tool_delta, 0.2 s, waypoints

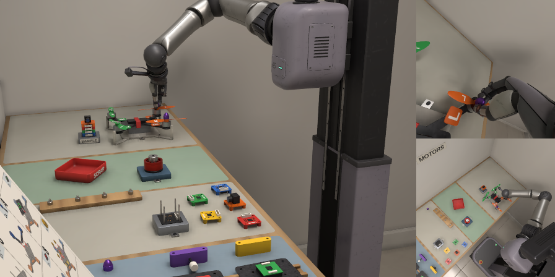R -172 449 1755, -1 100 -1, 4 1 100, 11, tips 13 26 105, 20 50 105, 5 49 104, -9 37 47. Base. Camera 523, 0 31 95, 100 1 0

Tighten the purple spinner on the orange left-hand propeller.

R501499500499499531489t501510497i498496498m500499499r500500500 B500500500
